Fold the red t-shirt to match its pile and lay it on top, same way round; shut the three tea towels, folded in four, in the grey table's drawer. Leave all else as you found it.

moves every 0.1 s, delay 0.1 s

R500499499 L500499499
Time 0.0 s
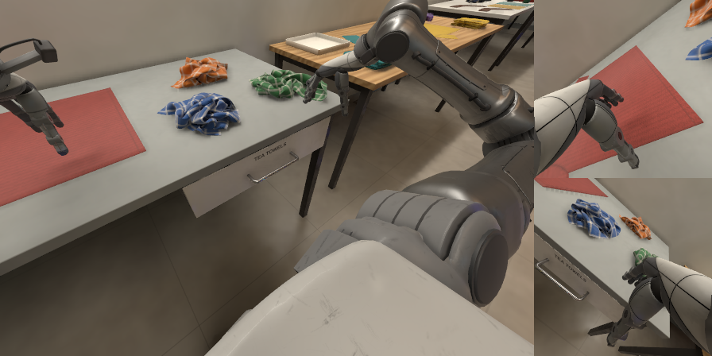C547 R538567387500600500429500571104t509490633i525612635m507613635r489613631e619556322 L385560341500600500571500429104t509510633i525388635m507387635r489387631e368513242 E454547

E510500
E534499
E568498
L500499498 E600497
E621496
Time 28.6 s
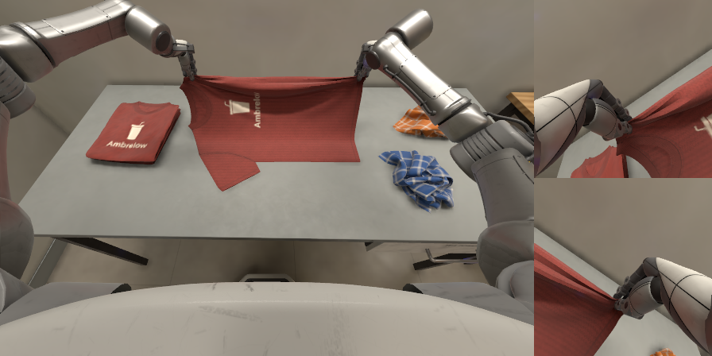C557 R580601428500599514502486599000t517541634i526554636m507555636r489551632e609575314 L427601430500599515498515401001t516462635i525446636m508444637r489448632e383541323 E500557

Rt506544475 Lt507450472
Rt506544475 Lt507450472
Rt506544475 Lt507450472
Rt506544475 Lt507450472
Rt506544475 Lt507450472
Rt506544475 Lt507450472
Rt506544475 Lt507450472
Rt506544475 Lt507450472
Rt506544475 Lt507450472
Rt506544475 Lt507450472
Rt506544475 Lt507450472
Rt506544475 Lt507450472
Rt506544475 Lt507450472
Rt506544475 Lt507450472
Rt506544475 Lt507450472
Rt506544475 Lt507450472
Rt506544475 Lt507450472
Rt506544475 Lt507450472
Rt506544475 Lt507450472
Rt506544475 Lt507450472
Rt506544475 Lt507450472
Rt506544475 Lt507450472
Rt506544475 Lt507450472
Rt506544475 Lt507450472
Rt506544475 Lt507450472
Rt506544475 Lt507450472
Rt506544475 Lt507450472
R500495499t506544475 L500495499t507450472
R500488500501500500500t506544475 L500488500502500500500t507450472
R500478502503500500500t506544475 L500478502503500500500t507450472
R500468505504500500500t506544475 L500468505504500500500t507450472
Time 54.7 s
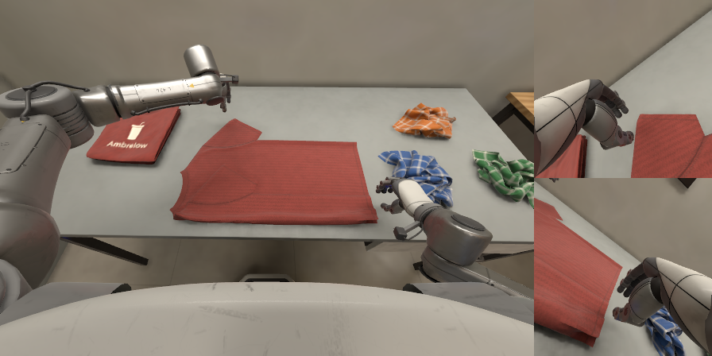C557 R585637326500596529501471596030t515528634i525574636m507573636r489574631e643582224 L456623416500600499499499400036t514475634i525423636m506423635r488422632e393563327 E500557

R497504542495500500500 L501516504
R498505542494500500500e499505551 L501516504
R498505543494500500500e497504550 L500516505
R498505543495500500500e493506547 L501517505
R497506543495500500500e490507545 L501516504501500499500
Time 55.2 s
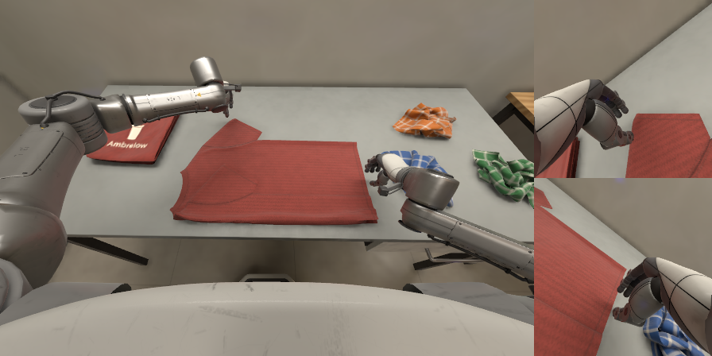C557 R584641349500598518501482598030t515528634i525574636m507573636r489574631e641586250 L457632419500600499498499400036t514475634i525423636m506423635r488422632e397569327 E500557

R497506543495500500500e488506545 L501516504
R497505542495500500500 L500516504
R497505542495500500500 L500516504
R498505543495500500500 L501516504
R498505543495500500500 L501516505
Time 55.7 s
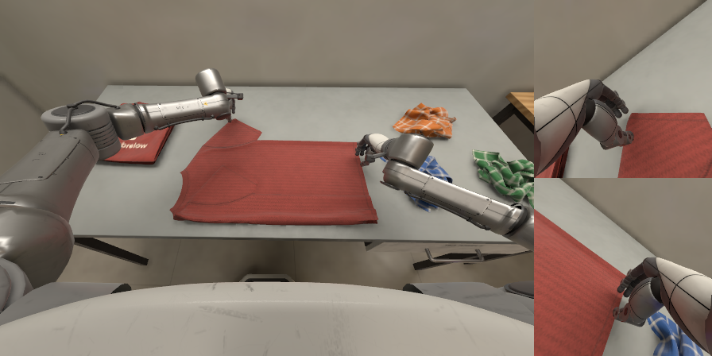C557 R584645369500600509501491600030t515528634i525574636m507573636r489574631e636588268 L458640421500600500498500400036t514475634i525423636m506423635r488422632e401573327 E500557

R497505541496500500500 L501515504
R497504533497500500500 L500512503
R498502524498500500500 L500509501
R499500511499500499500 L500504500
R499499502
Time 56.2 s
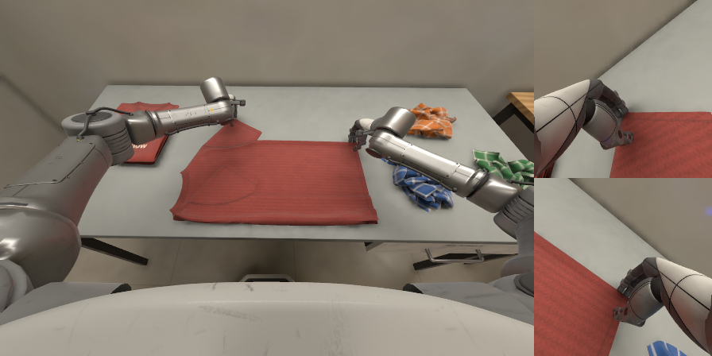C557 R583648389499600500501500600030t515528634i525574636m507573636r489574631e627588286 L458648423500600500498500400036t514475634i525423636m506423635r488422632e406578327 E500557

R500499499
hold
R500500499
R499502498 L499502499
R499504498 L500506498
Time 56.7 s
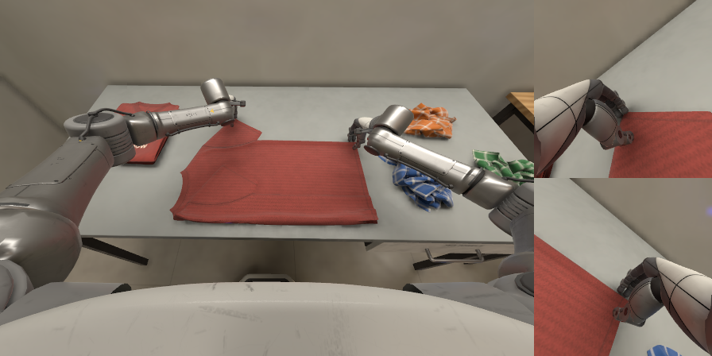C557 R583648389500600500501500600030t515528634i525574636m507573636r489574631e627589286 L458648424500600500499500400036t514475634i525423636m506423635r488422632e406578327 E500557

R499505498 L500509498
R499504498 L499510498
R498503497 L499506498
hold
R499501499
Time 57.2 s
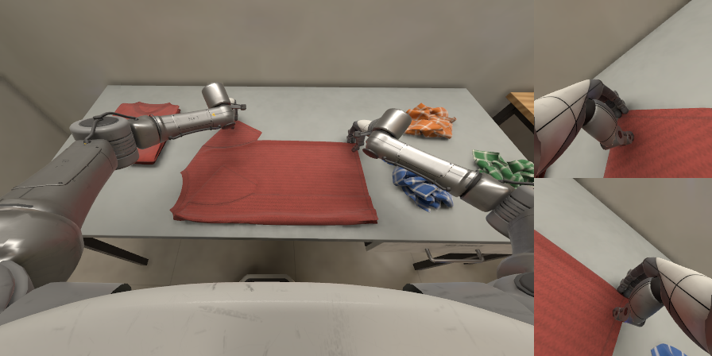C557 R583651389500600500501500600030t515528634i525574636m507573636r489574631e626590286 L458652424500600501498501400036t514475634i525423635m506423635r488422632e407580327 E500557

R499500500
hold
R499500499 L499502498
Lt500501500
hold
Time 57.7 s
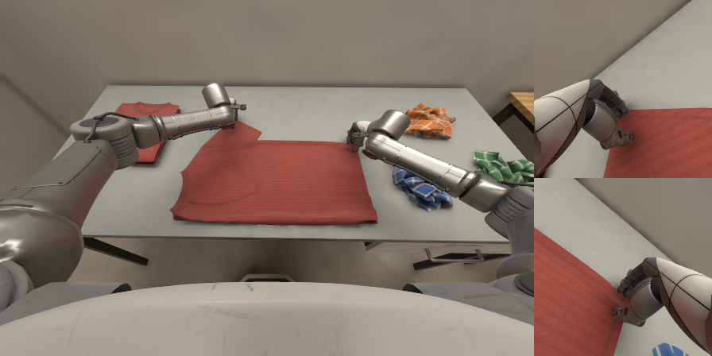C557 R583651389500600500501500600030t515528634i525574636m507573636r489574631e626591286 L459652424500600501498501400036t514476634i525423635m506423635r488422632e407580327 E500557

hold
Rt500501500i500498500m500498500r500498500 Lt500499500i500501500r500502500
Rt501504500i500495500m500495500r500495500 L499502497t501495500i500505500m500504500r500506500
R499500497500501500500i500495500m500494500r500495500 L499501496499500501500
R499500496t501504500i500494500m500494500r500495500 L499501495t501495500i500505500m500504500r500506500
R499500496t501503501i500494500m500494500r500495500 L499502495t501496500i500505500m500504500r500506500
R499501496t500503501i500494500m500494500r500495500 L499502496t501496500i500505500m500504500r500506500
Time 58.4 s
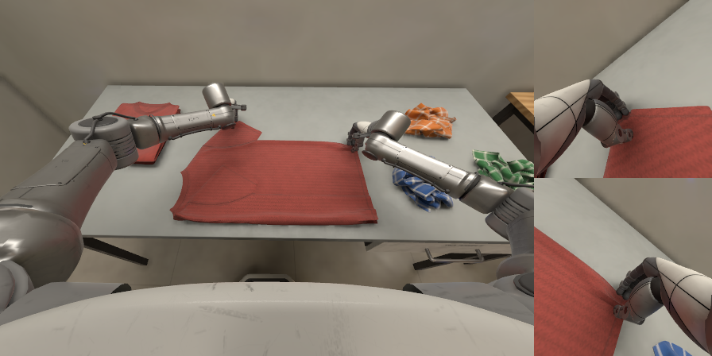C557 R583651388500600500502500600017t516533634i525566636m507565636r489567631e626591285 L458651423500600500499500400025t515470634i525429635m506428635r488431632e406580327 E500557

R499501496t501504500i500494500m500494500r500495500 L499502496t501496500i500505500m500504500r500506500
R499501496t501506500i500494500m500494500r500495500 L499502495t501496500i500505500m500504500r500506500
R500501496t501505500i500494500m500494500r500495500 L499502495t501496500i500505500m500504500r500506500
R500501496t501505500i500493500m500494500r500495500 L499502496t501496500i500505500m500504500r500506499
R499502496t501505500i500493499m500494499r500494500 L499502496t501496500i500505500m500504500r500506499
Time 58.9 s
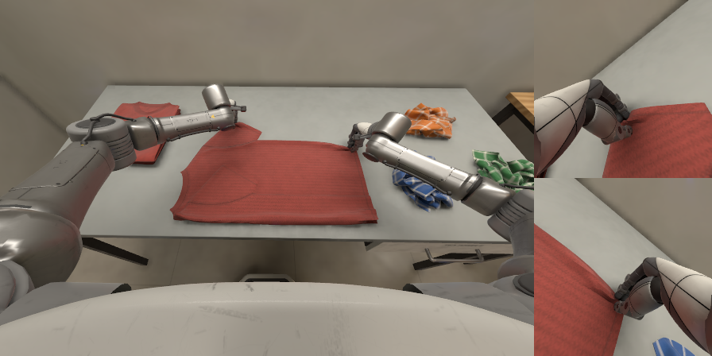C557 R583651387500600500502500600001t517540635i525557636m507556636r489559632e627591284 L458652422500600500498500400012t516464634i525438635m506435635r488440632e405580326 E500557

R499501497t501505500i500494498m500494499r500494500 L499502496t501496500i500505500m500504500r500506500
Rt501506500r500494500 L499503496t501495500i500505500m500504500
Rt502517494i497490496m499493496 L499502496t501495500i500505500m500504500r500505500
Rt504534484i494481491m498488493 L499502496t501495500i500505500m500504500
R500501498t507547472i492472485m498483490 L499503497t501494500i500506499m500505500
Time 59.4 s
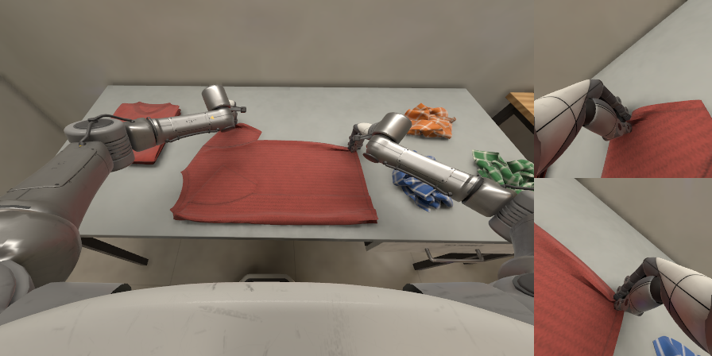C557 R583651386500600500502500600000t517542635i525554635m506554636r489551632e627591284 L458651421500600500498500400002t517460635i525444636m506441635r488448631e404580326 E500557

Rt507546473 Lt501493499i500502499m500505500
Rt506544474i491474486 Lt501497499m500506500
Rt506543474 Lm500507499
Rt506543474m499488493 Lt502487497i498507498m500503498
Rt506543474 Lt504469489i496515494m499506496
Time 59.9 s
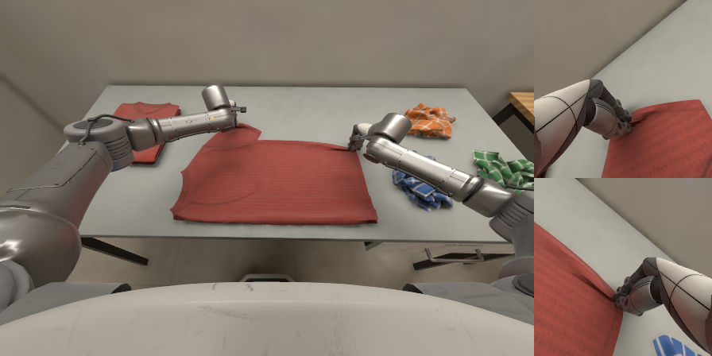C557 R583651386500600500502500600000t518545634i526554636m506550634r489551632e627591284 L458651421500600500498500400000t516461636i525446636m507445636r488449631e404580326 E500557

Rt506543474 Lt506455477i494523488m499511493
R500499499t506543474i491473485 L499498496t507450471i493528485m499514492
R500496499501500500500t506543474 L499492494501500499500t507451471
R500493497503500500500t506543474 L499483490503500499500t507452471i492528485
R500490495504500500500t506543474 L499476486503500500500t507453472m501507496
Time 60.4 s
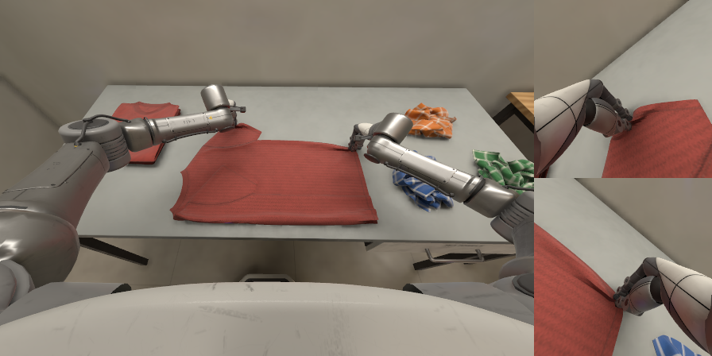C557 R583650385500600502502498600000t518545634i526554636m507550634r489551632e628591282 L459648418500600502498502400000t518453634i527442637m505455630r488449631e401579324 E500557

R500489494504500500500t506542474 L498474483503499500500t506457473m501502498
R500490495504500500500t506542474 L498475483503500500500t506459475
R500492495504500499500t506543474 L499477482503500499500t506460475
R500492494504500499500t506542474 L499479482503500499500t506460475m500503499e485493495
R500492493504500500500t506542474 L499480481504500500500t506460475e486493495
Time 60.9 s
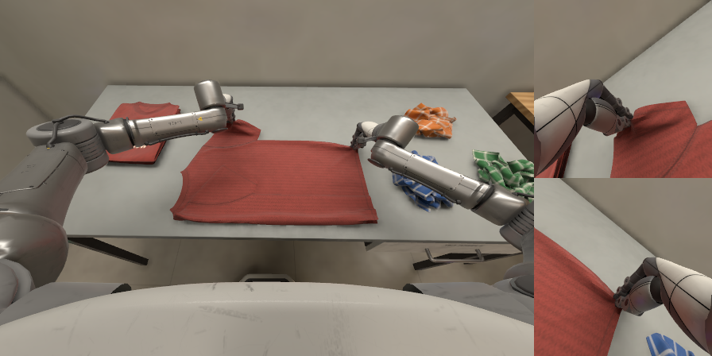C557 R583646383501600509502491600000t518545634i526554636m507550634r489551632e630591278 L458636410501600508499508400000t518451633i528442637m506455630r488449631e390576321 E500557

R500492493504500500500t506542474 L499480479504500500500t506460475i489532484
R500493492504500500500t506542474 L499481477504500500500t506459475
R499493491505500500500t506542474 L499482477504500500500t506459475
R500494490505500500500t506542474 L499482476504500500500t506459475
R500494490505500500500t506542474 L499482474504500500500t506459474m499503498
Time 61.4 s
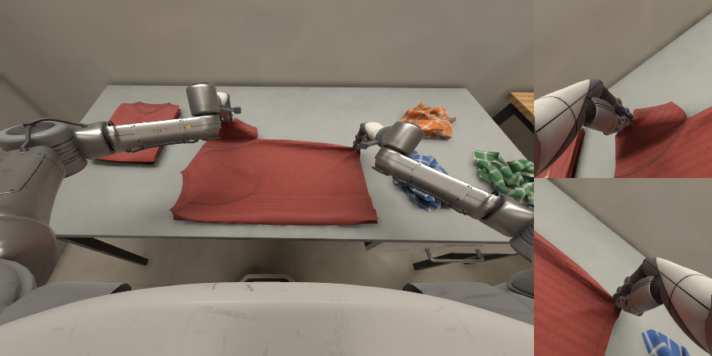C557 R583642379500599517502483599000t518546634i526554636m507550634r489551632e633592272 L458626399501599517499517401000t519450633i528442637m506455630r488449631e382575316 E500557

R500494490504500500500t506542474 L499484473504500500500t506459474e488497492
R499494490505499500500t506542474 L500486473504500500500t506459474e488497492
R499495490505500500500t506542474 L499487473504500500500t506459474
R500496489505500500500t506542474 L499489472504500500500t506459474
R500497489505500500500t506542474 L499492472504500500500t506459474
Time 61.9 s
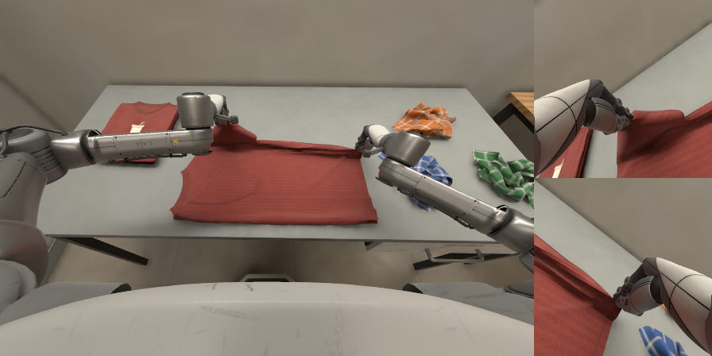C557 R583639375500597525501475597000t518546634i526554636m507550634r489551632e634594265 L458618385501597525499525403000t519450633i528442637m506455630r488449631e375574311 E500557

R500498489504500500500t506542474 L500495472504500500500t506459474
R499499490504500500500t506542474 L499498473504500500500t506459474e494506491
R499500491504500500500t506542474 L499501474504500500500t506459474e494506491
R499501491504500500500t506542474 L499504474503500500500t506459474
R499501491504500500500t506542474 L500505473503500500500t506459474
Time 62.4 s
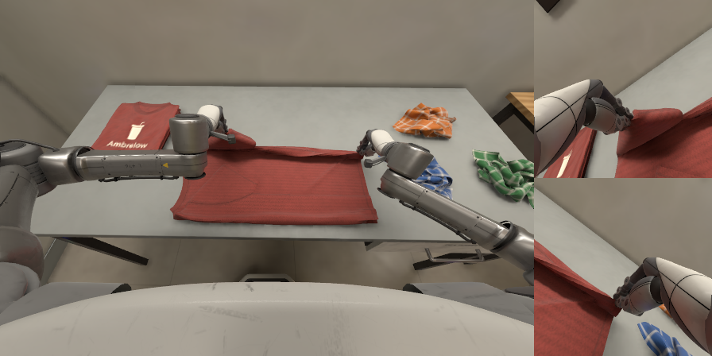C557 R583639370500595532501468595000t518546634i526554636m507550634r489551632e634597257 L458617371501595532499532405000t519450633i528442637m506455630r488449631e371578305 E500557

R499501491504500500500t506542474 L500507473503500500500t506459474
R500502490504500500500t506542474e499505489 L500508473504500500500t506459474
R500503491504500500500t506542474 L500510473503500500500t505460475e498513489
R500504491504500499500t506542474 L499513473503500501500t505461475e499513489
R499504491504500500500t506542474 L499516473503500501500t505461474e499516487
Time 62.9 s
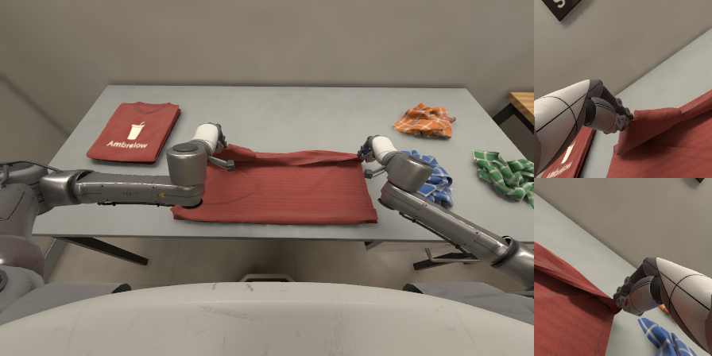C557 R583641366501592539501461592000t518546634i526554636m507550634r489551632e633600251 L458622358501592538499538408000t519448633i529442637m506455630r488449631e369586298 E500557

R499505490504500500500t506542474 L500517473504500500500t505461474e500518485
R500504492503500500500t506542474 L500515477t505461475i488531484
R500503495502500500500t506542474 L499512483502500500500t505461475
R499502497t506542474 L499507491t505461475m499504498
R499500499501500500500t506542474 Lt505462475
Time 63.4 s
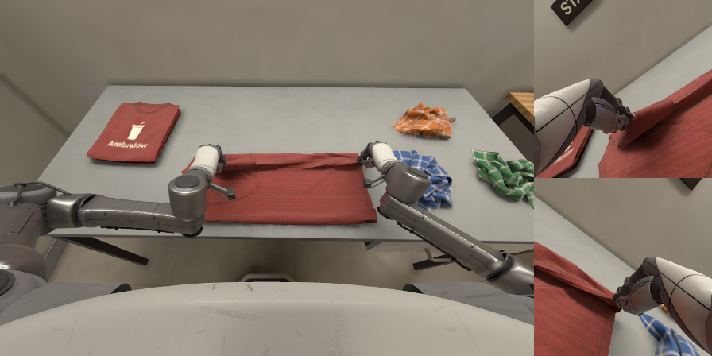C557 R583643364501590543501457590000t518546634i526554636m507550634r489551632e631604246 L458629348501590543499543410000t519446632i529441637m506454630r488449631e369593292 E500557

Rt506542474 Lt505463476
Rt506542474 Lt505464476
Rt506542474 Lt505464476
Rt506542474 Lt505465476
R500499498t506542474 Lt504465477
